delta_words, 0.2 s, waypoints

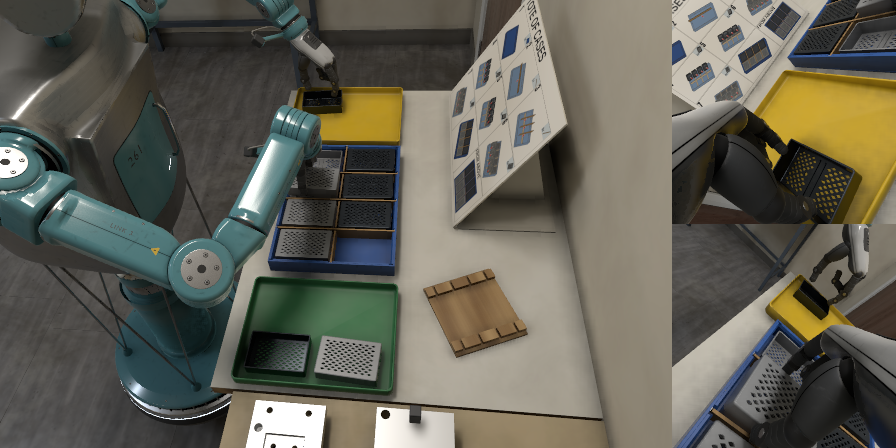R -125 772 780, -4 100 -6, 12 6 99, 42, tips 15 8 124, 16 85 126, 6 45 62. L -100 771 1074, 0 100 0, -89 0 46, 37, tips 15 -11 124, 15 -82 126, 6 -43 74. Base. Camera 826, -6 76 64, 100 8 0

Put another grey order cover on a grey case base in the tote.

R left 1 down 4 near 2 tipaway 3 tipright 2 close 16t501511500i501489500m500500500 L up 1 cw 1 open 1t499500500i500499500m500500500 B500500500
